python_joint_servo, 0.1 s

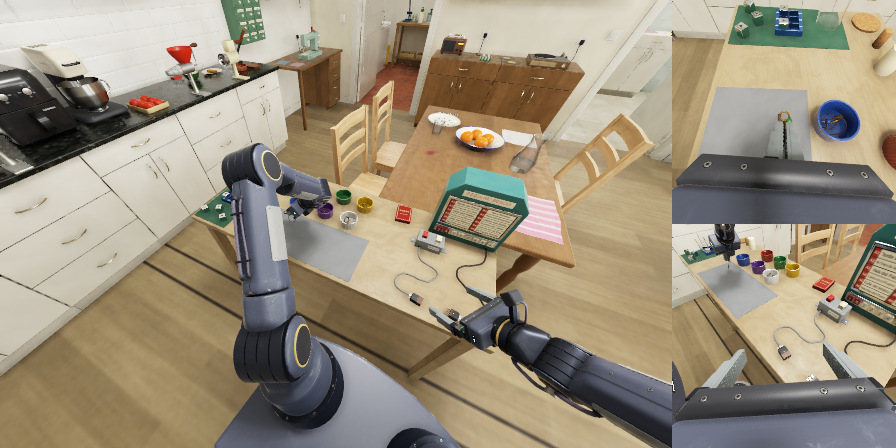R joints -4 15 -4 137 92 26 28, 394 -64 970, 43 68 -59, 86 -50 6, 110. L joints 31 42 7 87 98 -60 121, 464 565 869, -8 66 -75, 99 10 -2, 3. Torso joints 504. Camera 37 46 1516, 55 38 -74, 57 -82 0
right.servo_j([-0.072, 0.268, -0.068, 2.386, 1.612, 0.462, 0.491])
right.gripper.move(0.110)
left.servo_j([0.545, 0.733, 0.125, 1.514, 1.716, -1.051, 2.117])
left.gripper.move(0.003)
torso.move(0.504)

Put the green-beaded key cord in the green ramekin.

right.servo_j([-0.072, 0.269, -0.068, 2.387, 1.612, 0.463, 0.490])
left.servo_j([0.514, 0.736, 0.156, 1.487, 1.684, -1.000, 2.004])
left.gripper.move(0.000)
